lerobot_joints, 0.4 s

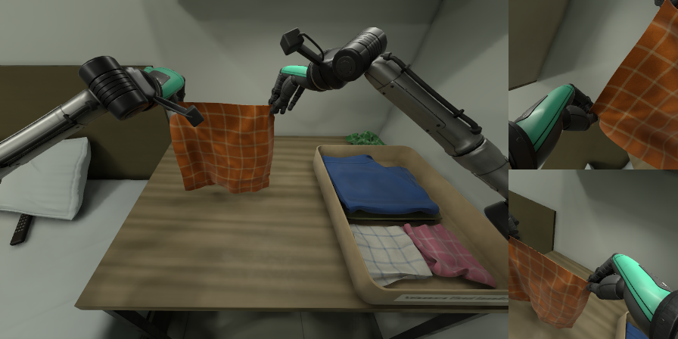R joints 78 36 -51 98 55 -65 47, 625 -49 1082, 19 41 -89, 95 16 28, 0, tips 15 44 124, 22 51 126, 5 46 124, -13 47 122, -28 49 109. L joints 74 51 -54 116 24 -72 36, 622 193 1084, 56 25 -79, -82 28 -49, 0, tips 12 -47 123, 21 -53 126, 2 -50 125, -13 -47 122, -28 -49 110. Torso joints 225. Base. Head 0 32. Camera 154 0 1284, 76 0 -65, 0 -100 0
{"right_j1.pos": 78.5, "right_j2.pos": 36.0, "right_j3.pos": -51.0, "right_j4.pos": 98.1, "right_j5.pos": 54.9, "right_j6.pos": -64.9, "right_j7.pos": 47.5, "right_grip.pos": 0, "right_thumb_x.pos": 15.1, "right_thumb_y.pos": 44.4, "right_thumb_z.pos": 124.5, "right_index_x.pos": 21.8, "right_index_y.pos": 51.4, "right_index_z.pos": 126.0, "right_middle_x.pos": 4.7, "right_middle_y.pos": 46.0, "right_middle_z.pos": 124.1, "right_ring_x.pos": -12.8, "right_ring_y.pos": 46.5, "right_ring_z.pos": 121.8, "right_little_x.pos": -27.6, "right_little_y.pos": 49.0, "right_little_z.pos": 109.0, "left_j1.pos": 74.1, "left_j2.pos": 51.1, "left_j3.pos": -53.5, "left_j4.pos": 115.7, "left_j5.pos": 23.5, "left_j6.pos": -72.0, "left_j7.pos": 35.8, "left_grip.pos": 0, "left_thumb_x.pos": 11.8, "left_thumb_y.pos": -46.6, "left_thumb_z.pos": 123.0, "left_index_x.pos": 20.8, "left_index_y.pos": -52.9, "left_index_z.pos": 125.9, "left_middle_x.pos": 2.0, "left_middle_y.pos": -50.4, "left_middle_z.pos": 125.0, "left_ring_x.pos": -13.0, "left_ring_y.pos": -46.7, "left_ring_z.pos": 121.7, "left_little_x.pos": -27.6, "left_little_y.pos": -49.0, "left_little_z.pos": 109.6, "t1.pos": 224.9, "forward.pos": 0.0, "left.pos": 0.0, "turn_left.pos": 0.0, "pan.pos": 0.0, "tilt.pos": 32.0}

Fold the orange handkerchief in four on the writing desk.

{"right_j1.pos": 82.7, "right_j2.pos": 32.7, "right_j3.pos": -51.5, "right_j4.pos": 89.5, "right_j5.pos": 56.0, "right_j6.pos": -61.0, "right_j7.pos": 42.7, "right_grip.pos": 0, "right_thumb_x.pos": 20.5, "right_thumb_y.pos": 81.2, "right_thumb_z.pos": 103.5, "right_index_x.pos": 18.5, "right_index_y.pos": 27.5, "right_index_z.pos": 114.4, "right_middle_x.pos": 5.0, "right_middle_y.pos": 36.8, "right_middle_z.pos": 118.8, "right_ring_x.pos": -12.8, "right_ring_y.pos": 46.5, "right_ring_z.pos": 121.8, "right_little_x.pos": -27.6, "right_little_y.pos": 48.6, "right_little_z.pos": 108.7, "left_j1.pos": 74.7, "left_j2.pos": 49.9, "left_j3.pos": -51.6, "left_j4.pos": 109.4, "left_j5.pos": 23.6, "left_j6.pos": -61.7, "left_j7.pos": 33.5, "left_grip.pos": 0, "left_thumb_x.pos": 20.5, "left_thumb_y.pos": -79.5, "left_thumb_z.pos": 103.4, "left_index_x.pos": 19.3, "left_index_y.pos": -31.0, "left_index_z.pos": 115.2, "left_middle_x.pos": 4.8, "left_middle_y.pos": -39.8, "left_middle_z.pos": 119.0, "left_ring_x.pos": -13.0, "left_ring_y.pos": -47.4, "left_ring_z.pos": 121.7, "left_little_x.pos": -27.7, "left_little_y.pos": -49.0, "left_little_z.pos": 109.6, "t1.pos": 223.6, "forward.pos": 0.0, "left.pos": 0.0, "turn_left.pos": 0.0, "pan.pos": 0.0, "tilt.pos": 32.1}
